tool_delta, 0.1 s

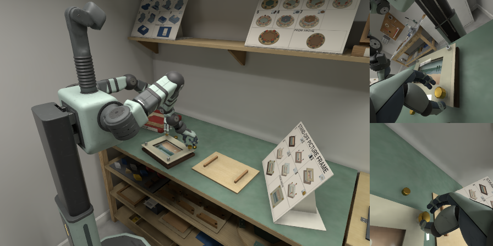R 25 683 1130, 0 100 0, 98 0 21, 27, tips 13 22 103, 19 63 104, 5 61 104, -8 34 53. L -116 678 1293, -1 100 1, 1 -1 100, 40, tips 13 -13 104, 20 -66 105, 5 -66 105, -8 -34 55. Base. Camera 1617, 0 43 90, 100 1 0

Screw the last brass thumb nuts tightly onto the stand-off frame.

R510507482500500488510t499491502i500503501m500505501r500500503 L493507484500500463501t500501500i500500500m500500500r500500500 B500500500
